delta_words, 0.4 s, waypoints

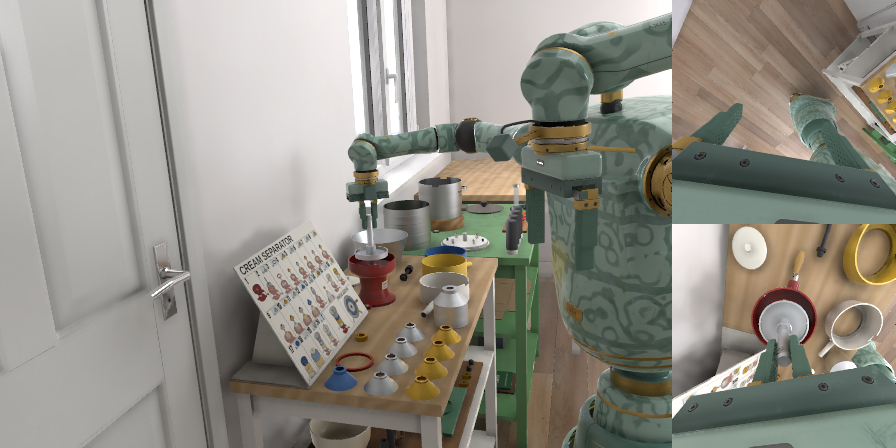R 60 437 1740, 0 100 0, 99 0 17, 17. L 259 238 764, 0 100 0, -16 0 99, 110. Base. Camera 662, -2 24 97, 100 8 0

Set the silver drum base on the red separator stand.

R right 1 down 16 near 1 close 17 L right 0 B500500500
